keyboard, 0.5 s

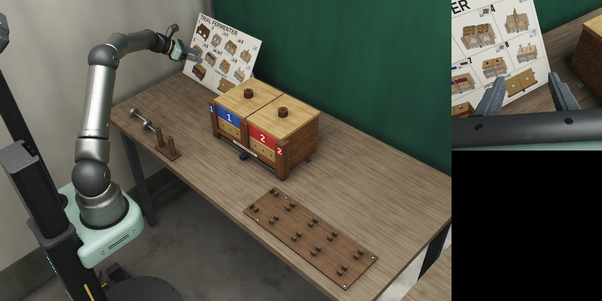R -203 993 1722, 81 54 21, 26 0 -97, 56. Base. Camera 1234, -6 66 75, 100 9 0

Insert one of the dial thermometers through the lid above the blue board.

> a61 f34 s11 i3 e8 j9 z4
